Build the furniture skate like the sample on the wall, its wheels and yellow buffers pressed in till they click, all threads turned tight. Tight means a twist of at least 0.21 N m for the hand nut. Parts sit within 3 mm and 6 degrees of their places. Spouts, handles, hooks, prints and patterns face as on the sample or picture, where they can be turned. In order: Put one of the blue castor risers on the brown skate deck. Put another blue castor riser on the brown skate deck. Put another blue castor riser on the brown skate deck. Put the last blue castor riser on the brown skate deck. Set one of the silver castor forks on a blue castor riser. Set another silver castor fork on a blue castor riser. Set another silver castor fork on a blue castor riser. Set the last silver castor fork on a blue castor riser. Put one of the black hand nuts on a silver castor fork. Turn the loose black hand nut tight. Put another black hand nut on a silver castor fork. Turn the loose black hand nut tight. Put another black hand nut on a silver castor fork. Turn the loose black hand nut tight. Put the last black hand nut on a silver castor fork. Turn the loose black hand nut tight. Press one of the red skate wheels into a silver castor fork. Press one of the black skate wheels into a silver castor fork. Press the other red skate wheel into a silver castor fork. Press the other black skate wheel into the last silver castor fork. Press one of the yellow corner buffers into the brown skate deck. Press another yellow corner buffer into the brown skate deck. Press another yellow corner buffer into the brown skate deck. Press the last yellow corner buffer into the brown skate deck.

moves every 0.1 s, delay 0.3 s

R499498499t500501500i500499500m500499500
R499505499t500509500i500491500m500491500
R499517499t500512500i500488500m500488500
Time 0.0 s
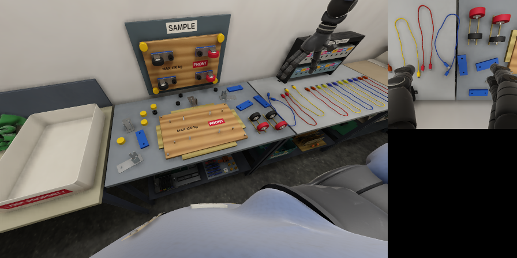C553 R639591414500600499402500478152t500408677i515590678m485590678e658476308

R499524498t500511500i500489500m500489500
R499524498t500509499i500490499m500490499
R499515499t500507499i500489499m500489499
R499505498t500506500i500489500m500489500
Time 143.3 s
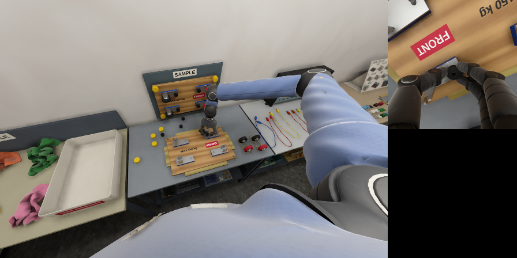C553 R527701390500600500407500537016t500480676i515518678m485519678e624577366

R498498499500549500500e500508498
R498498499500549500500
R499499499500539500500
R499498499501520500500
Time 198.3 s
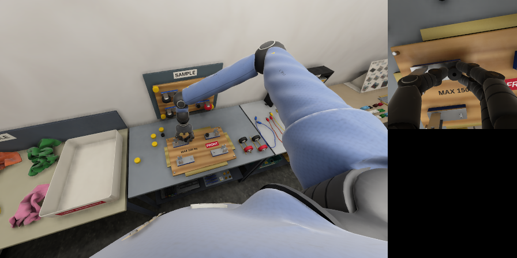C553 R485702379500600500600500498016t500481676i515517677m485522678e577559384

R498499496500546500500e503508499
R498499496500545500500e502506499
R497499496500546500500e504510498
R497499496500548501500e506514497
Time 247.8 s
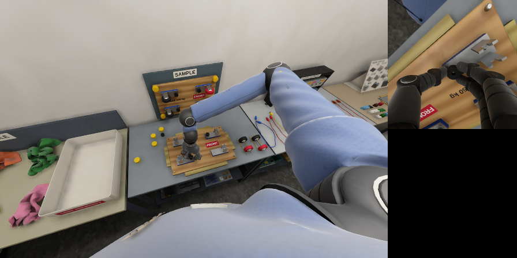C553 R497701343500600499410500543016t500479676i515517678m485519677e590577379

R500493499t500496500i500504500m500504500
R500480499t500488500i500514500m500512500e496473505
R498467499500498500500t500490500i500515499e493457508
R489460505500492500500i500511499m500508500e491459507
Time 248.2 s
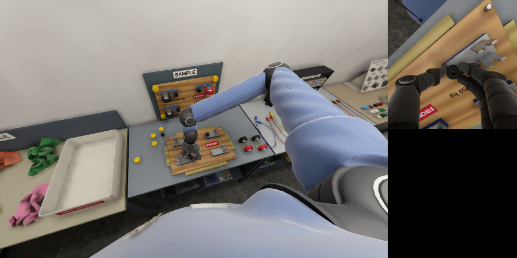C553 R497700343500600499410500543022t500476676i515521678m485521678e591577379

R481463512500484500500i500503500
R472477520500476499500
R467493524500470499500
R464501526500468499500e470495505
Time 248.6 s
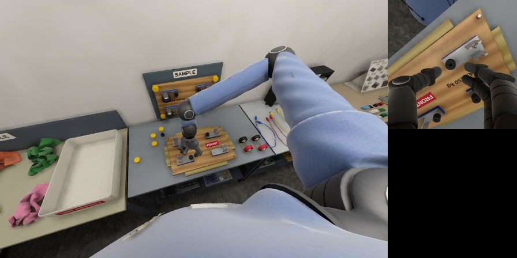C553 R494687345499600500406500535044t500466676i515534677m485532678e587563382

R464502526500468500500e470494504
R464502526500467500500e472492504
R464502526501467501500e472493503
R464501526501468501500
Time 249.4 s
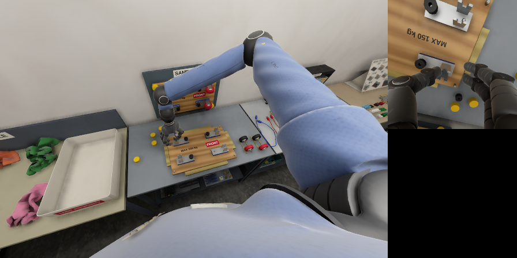C553 R465684368500600499416500445044t500466676i515533678m485532678e562552386

R464503527501469500500
R468507531501473500500
R473513534500479501500
R481523531500489501500
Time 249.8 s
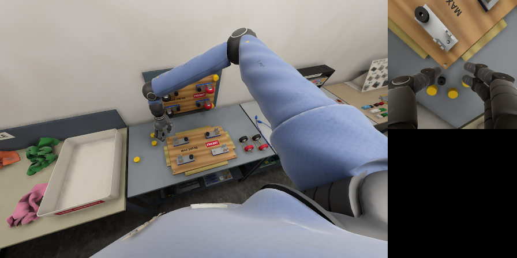C553 R450686380501600500453500412044t500466676i515533678m485532678e547550386

R490530525
R496527514
R499520504
R500510499
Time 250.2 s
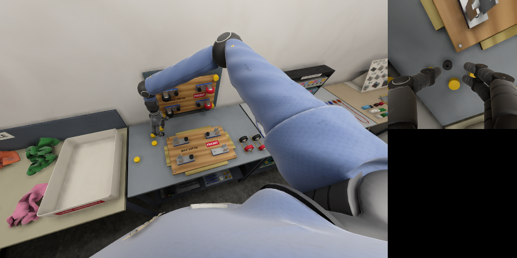C553 R440694394501600499476499403044t500466676i515533678m485532678e534552384

R500503498
R499499498501500500500
hold
R500500499t500503500i500496500m500496500
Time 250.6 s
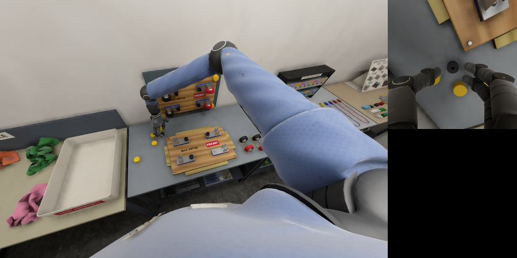C553 R439701397500600499476499403044t500466676i515533678m485532678e531559383

R500506500t500504500i500495500
R500511500m500496500
R500514499501500500500t500501500i500499500m500499500
R500512499t500507499i500494499m500494499
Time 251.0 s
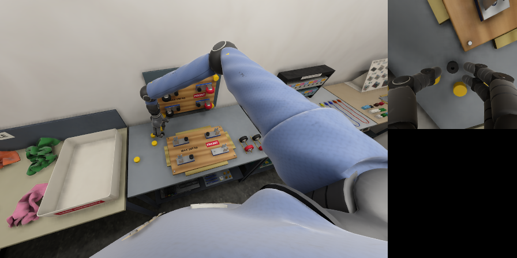C553 R439702397500600500476500403042t500467676i515531678m485531678e531559384

R500507499t500503500i500497500m500498500
Rt500510497i500492498m500492498
Rt500498501i500502501m500502501
hold
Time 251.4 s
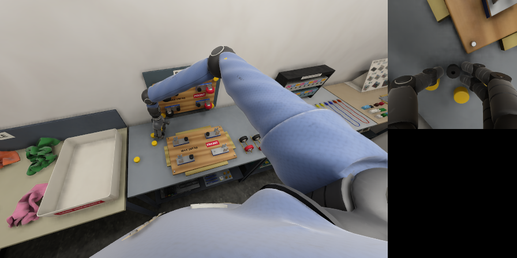C553 R439708397500600501476501403032t500472676i515527678m485527677e530563383

Rt500500502i500498501m500499501
Rt500510501i500489500m500489500
Rt500512500i500488500m500488500
Rt500502499i500498499m500498499
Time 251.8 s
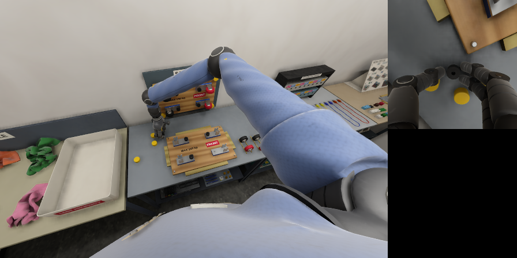C553 R439708397500600501476501403031t500472676i515526678m485526678e530564383

Rt500504497i500497498m500497498
Rt500509495i500494496m500494496
Rt500511496i500493497m500493497
Ri500492498m500492498
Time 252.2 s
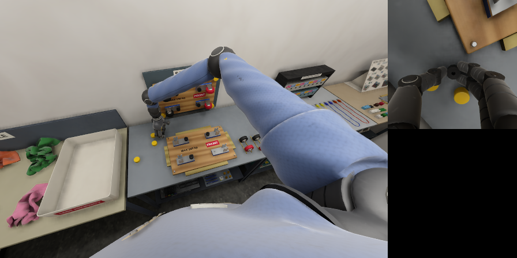C553 R439708397500600501476501403019t500478677i515520678m485520678e531563383

R500498498
R500491498500499500500
R501483498500497500500i500492497
R505473496500493500500
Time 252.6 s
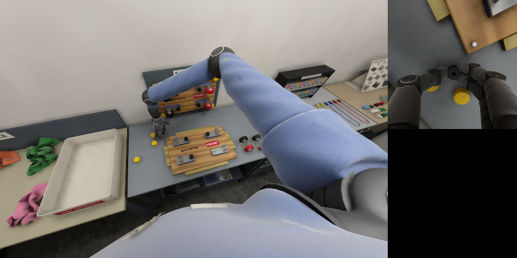C553 R439708397500600501476501403017t500480676i515519678m485520677e531564383

R511466493500487500500
R518460490500478499500e516462504
R525459487500471499500e521455503
R531464484499467499500
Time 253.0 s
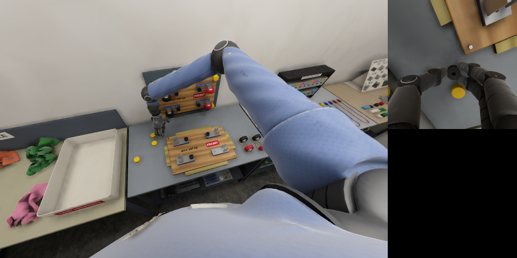C553 R441699396500600501484501401017t500480676i515519678m485519678e533559384

R536473483499465499500
R539484482499464499500
R542489482499464499500e529475498
R544495481499464499500e529477497
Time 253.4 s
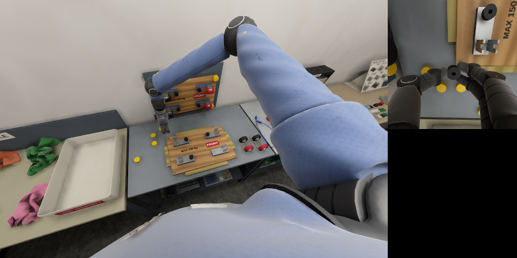C553 R453685390500600501528501404017t500480676i515519678m485519678e543541385

R546498480500465499500e537493498
R547501479500465499500e552515500
R548504480499465499500e557522499
R549506480499465499500e554521496
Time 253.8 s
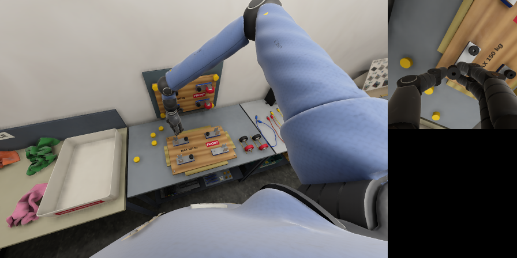C553 R472680383500600501574501432017t500480676i515519678m485519678e556528384

R548505479500464499500e550516493
R547505479500464499500e547510491
R547505479500465499500e551515488
R547505480500465499500e554515485
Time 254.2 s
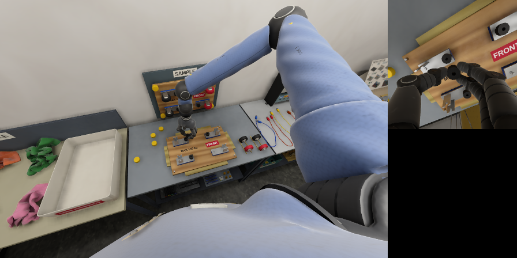C553 R493683374499600501598501479017t500480676i515519678m485519678e579535383

R548506480499464499500e555517482
R548505480499464499500e555519479
R546506480500465499500e551516478
R542508482500466499500e551522475
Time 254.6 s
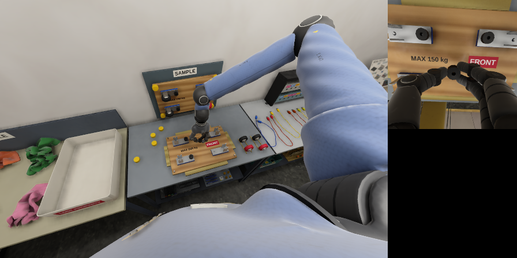C553 R514684366499600501595500532017t500480676i515519678m485519678e601539378

R537509484500468499500e545520477
R527510488500475499500
R515509493500484499500
R505505497500492499500
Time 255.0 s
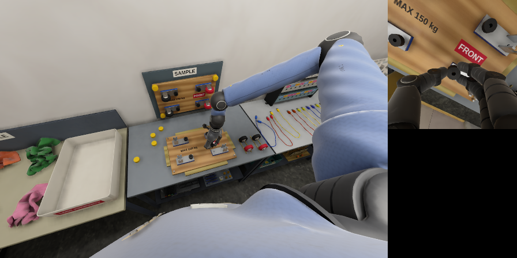C553 R533688358499600500566500575017t500480676i515519678m485519678e624547369

R500500499
hold
hold
hold
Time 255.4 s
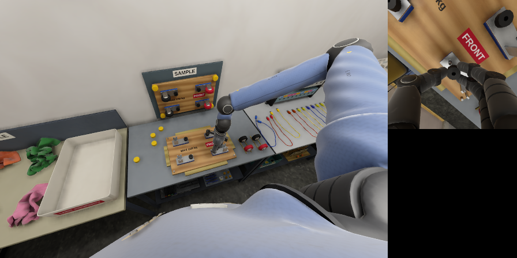C553 R539692356500600500548500588017t500480676i515519678m485519678e631551364

R499499499
R498501498
R496502497
R495503497
R496503498500500499500
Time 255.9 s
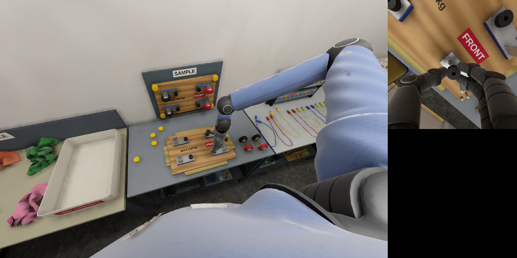C553 R539692356500600500548500587017t500480676i515519678m485519678e631551364

R496503497
R496503497
R496503497t500509497m500492497
R496503498501501500500
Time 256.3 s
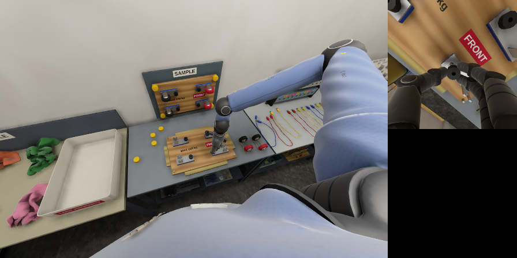C553 R538694355501600500548499588017t500480676i515519678m485519678e629552366

R498504499
R499504499
R499504499
R499504499
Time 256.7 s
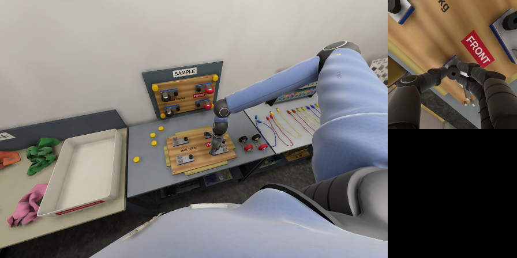C553 R536696354501600501549499587017t500479676i515518677m485519678e627554367

R500504498
hold
hold
R500499499499505500500t500511496i500492497m500490496
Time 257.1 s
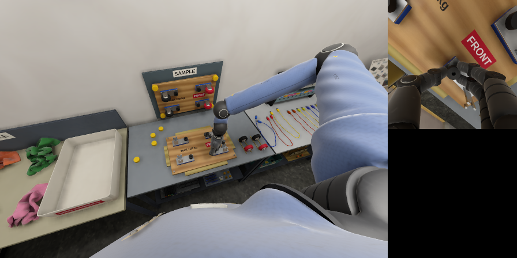C553 R536698354501600501549499587017t500479676i515518677m485519677e626556367

R500498499499513501500t500514495i500489497m500488496
R500498499500524501500i500489496m500488495e508503495
R500498499501535501500t500515494m500487495
R499498499500543500500i500489496e506504497
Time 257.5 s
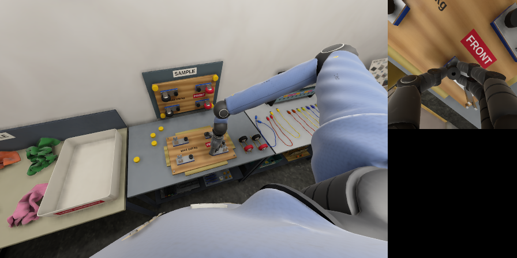C553 R536698355501600500554500584017t500479676i515518677m485519677e627556367

R499499499500547500500
R499499499500548500500e505505497
R500498499501549500500
R500498499501549500500
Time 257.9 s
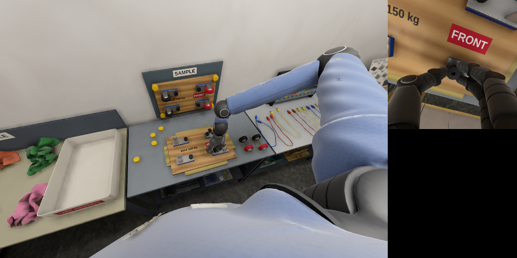C553 R536698355500600500590500544016t500479676i515518677m485519677e629558366

R500498499500548501500e507507494
R500498499500548501500
R500498499500549500500e506506496
R500498499500549500500
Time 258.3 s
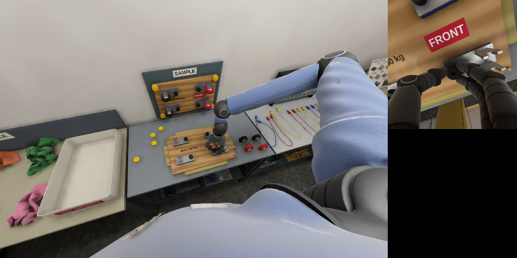C553 R536698355500600500596500472016t500480676i515518677m485518677e630560365

R500498499500548500500e505505496
R500498499500548500500
R500498499500549500500e507504496
R501498499501549501500
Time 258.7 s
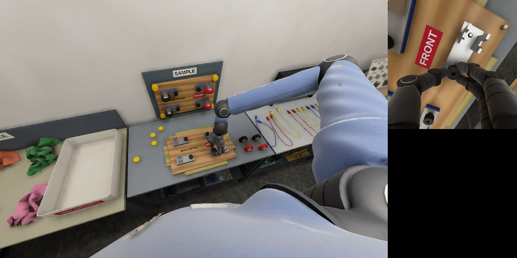C553 R537698355500600500553500415016t500479676i515518677m485518677e632563363

R500498498501549500500e506505496
R500498498500549500500
R500498498500548500500e505505496
R500498498500548501500
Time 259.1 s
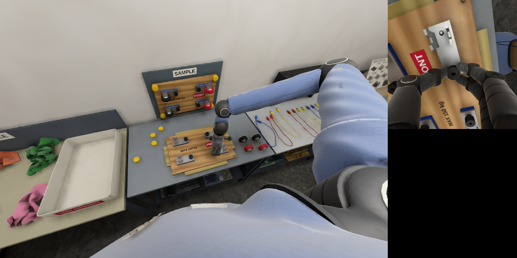C553 R537698355500600500482500402016t500479676i515518677m485518677e634565362

R500498498500548501500e506503495
R500498498500549500500
R500498498500549500500
R500498498501548500500e503505496
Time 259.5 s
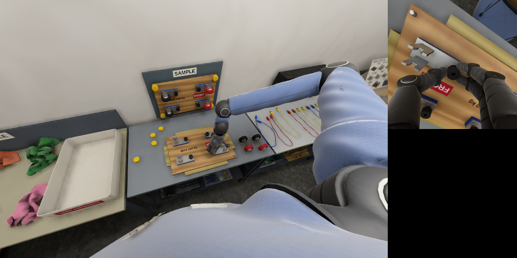C553 R537698355500600500421500439016t500480676i515518677m485518677e635568360

R499498498501546500500
R499498498500546500500
R499498498500547501500e504503496
R499498498500547501500
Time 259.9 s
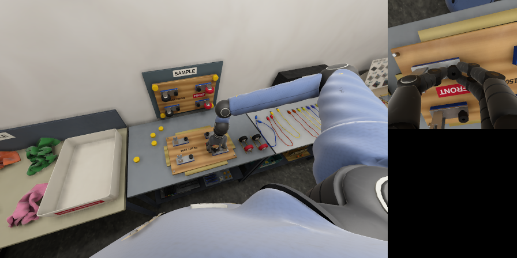C553 R537698355500600500400500507016t500480676i515518677m485519677e636570360

R499498498500546500500
R499498498500546500500
R499498499501546500500e503504497
R499498499501543500500
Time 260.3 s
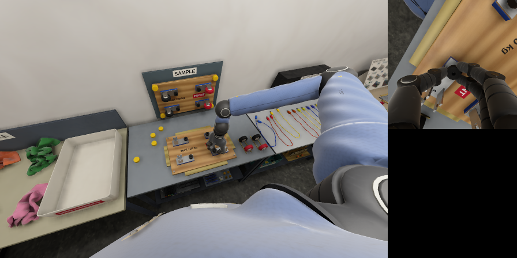C553 R537698354500600500429500570016t500480676i515518677m485519677e637572359

R499498499500527500500
R500498499500510500500
hold
hold
